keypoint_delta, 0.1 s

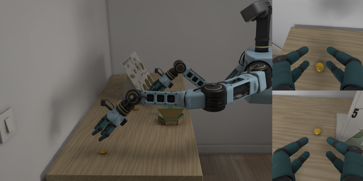R 64 533 1686, -73 68 2, 3 0 100, 38, tips 19 -27 131, 19 27 131, -19 27 131, -19 -27 131. L -186 532 1166, -73 68 2, 3 0 100, 38, tips 19 27 131, 19 -27 131, -19 -27 131, -19 27 131. Base. Camera 633, -2 29 96, 100 6 0

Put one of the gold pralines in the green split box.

R483509500499499500499499500i500500500m500500500r500500500 L501512502499500505499500496t500500500i500500500m500500500r500500500 B500500500
